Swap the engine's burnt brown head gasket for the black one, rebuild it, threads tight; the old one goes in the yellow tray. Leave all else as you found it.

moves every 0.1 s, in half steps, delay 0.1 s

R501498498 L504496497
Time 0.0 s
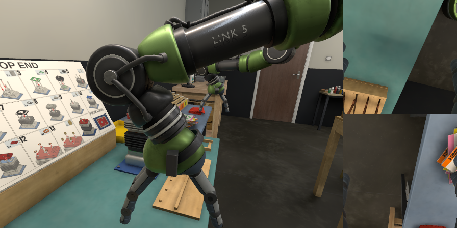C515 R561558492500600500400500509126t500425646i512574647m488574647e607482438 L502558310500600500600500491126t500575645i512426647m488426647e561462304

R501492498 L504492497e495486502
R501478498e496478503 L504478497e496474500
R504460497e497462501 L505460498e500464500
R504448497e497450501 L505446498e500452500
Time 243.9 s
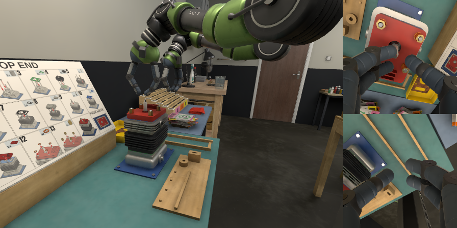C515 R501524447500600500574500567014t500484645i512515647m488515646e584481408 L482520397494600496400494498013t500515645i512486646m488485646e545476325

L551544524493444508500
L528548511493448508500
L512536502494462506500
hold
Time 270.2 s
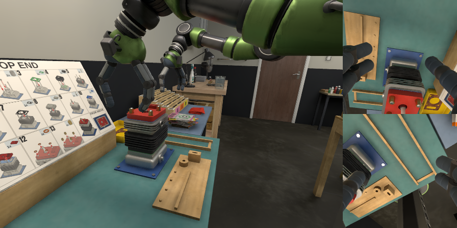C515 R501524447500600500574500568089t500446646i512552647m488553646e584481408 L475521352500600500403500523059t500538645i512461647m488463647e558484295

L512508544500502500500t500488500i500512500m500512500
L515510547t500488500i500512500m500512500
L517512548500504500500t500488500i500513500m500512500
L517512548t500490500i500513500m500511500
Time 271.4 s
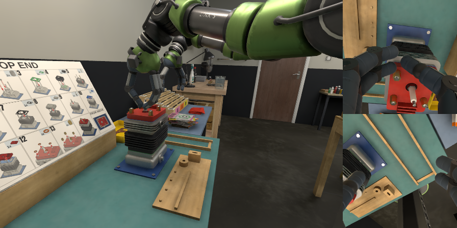C515 R501524447500600500574500568089t500446646i512552647m488553646e584481408 L482527376500600500404500528011t500514645i512486646m488486646e552482304

L513508535500502500500
L509506533
L509506528500504500500
L509506525
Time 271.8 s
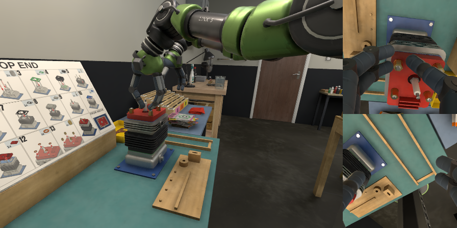C515 R501524447500600500574500568089t500446646i512552647m488553646e584481408 L483528382500600499404500529015t500516646i512485647m488485646e551482307

L509504521
L506502517502502501500
L505502512
hold
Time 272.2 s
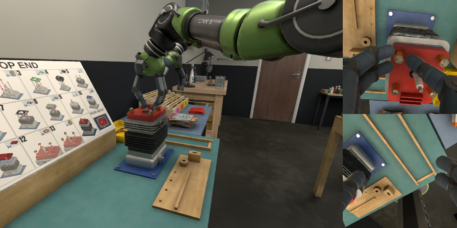C515 R501524447500600500574500568089t500446646i512552647m488553646e584481408 L484529385499600500405499530015t500516646i512485647m488485646e550481309

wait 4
L502498497
hold
hold
L500508496501500498500
L501518494
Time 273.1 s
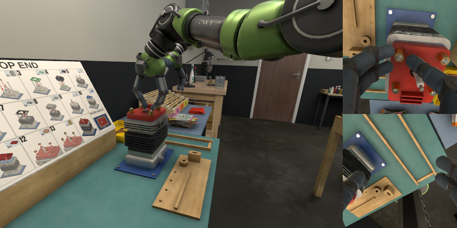C515 R501524447500600500574500568089t500446646i512552647m488553646e584481408 L484529386499600500405499530015t500516646i512485647m488485646e550481309

L501522494499498497500
L502520497
L501516498
L501512498t500495500i500504500m500503500
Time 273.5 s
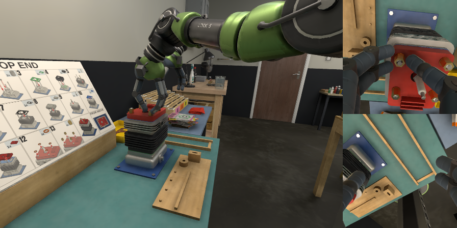C515 R501524447500600500574500568089t500446646i512552647m488553646e584481408 L484532385501600500405501530015t500516646i512485647m488485646e550481309

Li500505500m500504500
Lt500494500i500505500
Li500506500m500504500
Lt500500499i500505500m500499500
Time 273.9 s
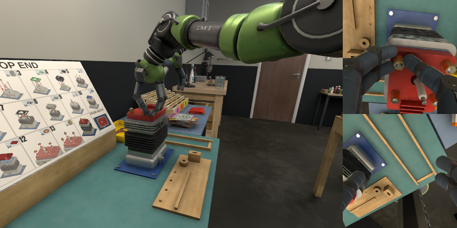C515 R501524447500600500574500568089t500446646i512552647m488553646e584481408 L484534385501600500404501530007t500512646i512489647m488487647e550481309

Lt500500499i500506500
Lt500483492i500511495m500512495
Lt500469481i500521487m500525488
Lt500467479i500521486m500527486
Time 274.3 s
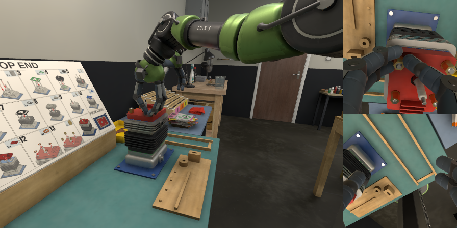C515 R501524447500600500574500568089t500446646i512552647m488553646e584481408 L484534385501600500404501530000t500510645i512499644m488488646e550481309

R502498497 L504500497i500515490m500527486
L505498498502502501500t500468478i500515490m500531483
L505498498502508501500t500465474i500517488m500533481
L504498497500518500500
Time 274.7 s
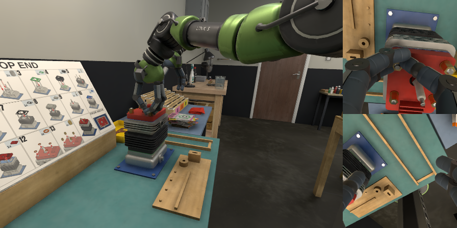C515 R501524447500600500574500568089t500446646i512552647m488553646e584481408 L484534385501600500405500530000t500508644i512504641m488488646e550481309

L504498497500532500500
L503498499499542502500
L504498497501542503500
L504498497502536501500
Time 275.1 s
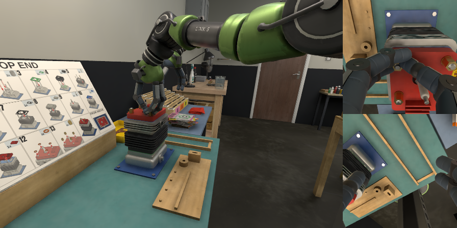C515 R501524447500600500574500568089t500446646i512552647m488553646e584481408 L483534385501600500410501543000t500507643i512505641m488488646e550482308

hold
L505498498500512500500
hold
hold
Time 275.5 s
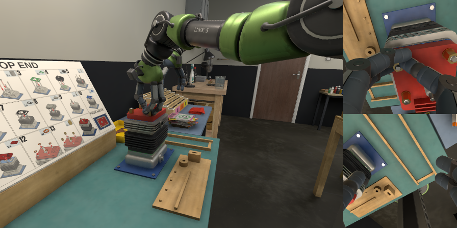C515 R501524447500600500574500568089t500446646i512552647m488553646e584481408 L483534385500600500417500556000t500507643i512505641m488487646e551482306

Lt500466476m500534480
hold
L503498499500500500500
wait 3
L503498499
hold
hold
L503498499t500467476i500515489
Lt500476485i500510493m500526487
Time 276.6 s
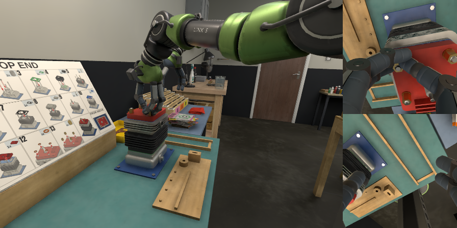C515 R501524447500600500574500568089t500446646i512552647m488553646e584481408 L483534385501600500417501556000t500507643i512505641m488487646e550482307

Lt500494496i500502498m500508497
Lt500503500i500498500m500499500
Lt500504500i500496500m500498500
Lt500504500i500495500m500497500
Lt500504500m500497500
L501498498500498500500t500502500
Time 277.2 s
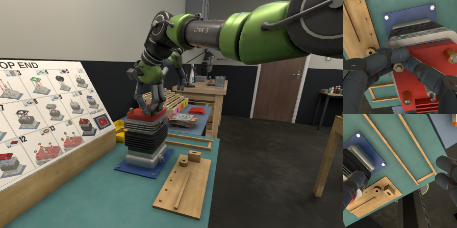C515 R501524447500600500574500568089t500446646i512552647m488553646e584481408 L483534385501600500418501557004t500513644i512500641m488484646e550482307

L502494501502488501500m500501500
L502492501502476501500t500501501i500491503m500502500
L503492499500462500500t500502501i500489504
L504496497499452502500t500502501i500489504
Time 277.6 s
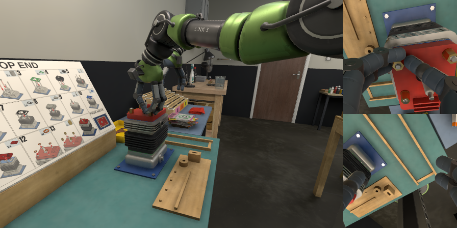C515 R501524447500600500574500568089t500446646i512552647m488553646e584481408 L483533386500600500413500550008t500515644i512495642m488484647e550482307

L504500497499454502500
L504502497499462502500t500498501i500500502m500505500
L502502497500476500500t500497501
L502502497t500496501i500503501m500501500
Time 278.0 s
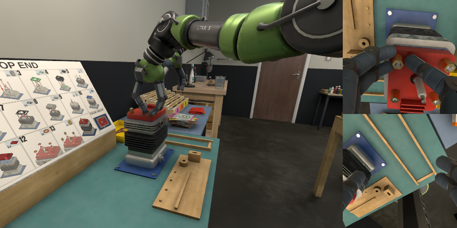C515 R501524447500600500574500568089t500446646i512552647m488553646e584481408 L484533385500600500404500527011t500515645i512487646m488486647e550481309

Lt500495500i500504500
Lt500495500i500505500m500499499
Lt500499500i500505500
Li500505500
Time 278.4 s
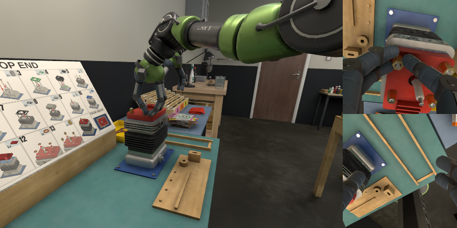C515 R501524447500600500574500568089t500446646i512552647m488553646e584481408 L484534385500600500403500524005t500511646i512492647m488485647e550481310

Lt500490495i500506497m500509497
Lt500475485i500516490m500521491
Lt500466477i500523485m500529486
Lt500466476i500520487m500529485
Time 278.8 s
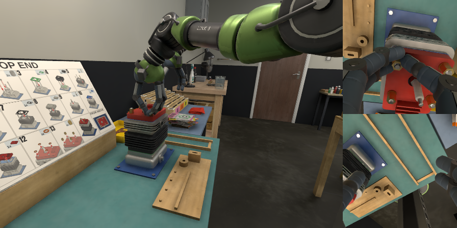C515 R501524447500600500574500568089t500446646i512552647m488553646e584481408 L484534385500600500403500524000t500508644i512501642m488486646e550481310

Lt500466474i500519487m500532482
Lm500533482
L505496498500508500500i500517488
L504496497500516500500t500467475
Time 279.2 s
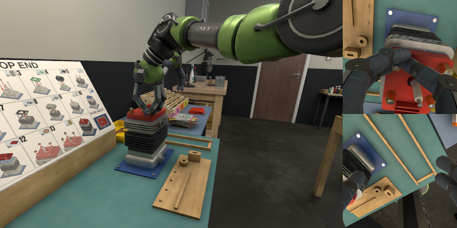C515 R501524447500600500574500568089t500446646i512552647m488553646e584481408 L483534385500600500403500525000t500506643i512504641m488486646e550481310

L503496499500526500500
L503496499502530501500
L503496499502532501500
L503496499502528501500
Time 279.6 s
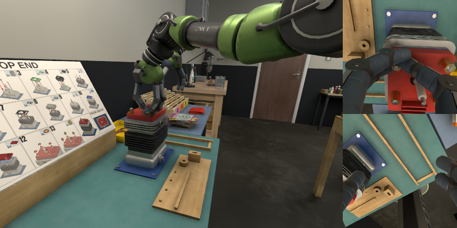C515 R501524447500600500574500568089t500446646i512552647m488553646e584481408 L483534386501600500408501539000t500506643i512504641m488486646e550481308

hold
hold
hold
hold
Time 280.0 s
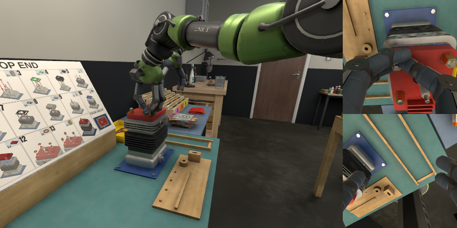C515 R501524447500600500574500568089t500446646i512552647m488553646e584481408 L483534386501600500411500546000t500506643i512504641m488486646e550482308

hold
L505496498499506502500t500468477m500533481
L505496498499510502500
L505496498500514500500
L505496498500512500500t500474484i500513492m500526487
L505496498500504500500t500491496i500504498m500509497
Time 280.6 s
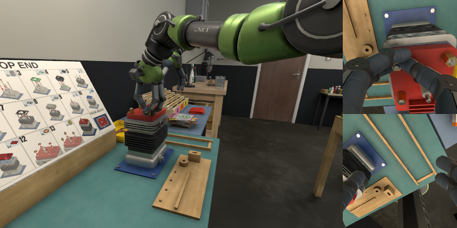C515 R501524447500600500574500568089t500446646i512552647m488553646e584481408 L483534386501600500413501550000t500506643i512504641m488486646e550482307

L505496498502496501500t500501500i500499500m500499500
L504496497502490501500t500502500i500498500m500498500
L503494499500488500500t500502499i500497500m500497500
L503492499500488500500t500502499m500497500
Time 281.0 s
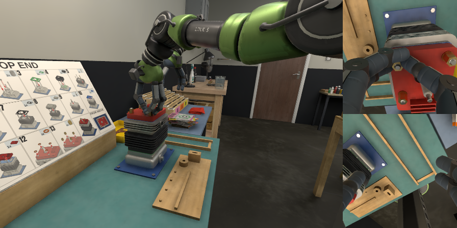C515 R501524447500600500574500568089t500446646i512552647m488553646e584481408 L483534385500600500412500548000t500510644i512502641m488484646e550482307

L502488501500488500500t500501499
L503482499500490500500m500501500
L501476494500492500500t500504500i500492501m500499500
L497474473500492500500t500514502i500478504m500491500
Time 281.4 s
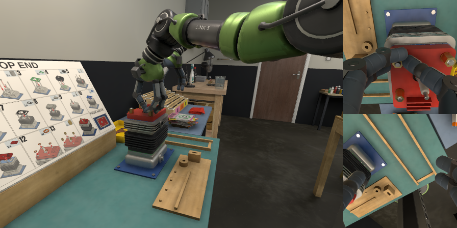C515 R501524447500600500574500568089t500446646i512552647m488553646e584481408 L484532386501600500409500542003t500512643i512500642m488483646e550481308

L489474446500490500500t500523502i500469504m500481500
L481472416500488500500t500528501i500465503m500475500
L474468391500486500500t500529501i500467502m500473500
L471466379500486500500t500521500i500476501
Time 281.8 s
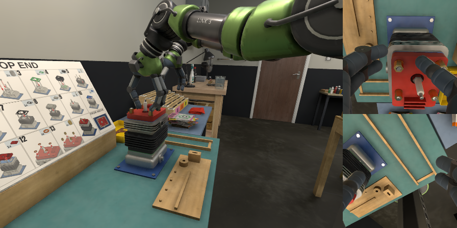C515 R501524447500600500574500568089t500446646i512552647m488553646e584481408 L481528377501600500407501536057t500538646i512466646m488462647e553483303

L472464374499486502500i500486500
L473466384499486502500
L477470398499486502500
L481476416498488499500m500499500
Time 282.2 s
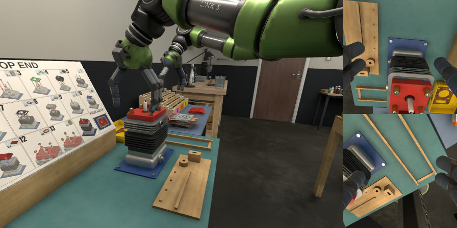C515 R501524447500600500574500568089t500446646i512552647m488553646e584481408 L476522357500600501404500529089t500554646i512448647m488448647e557484295

L487482433498488499500
L491488458
L497492477
hold
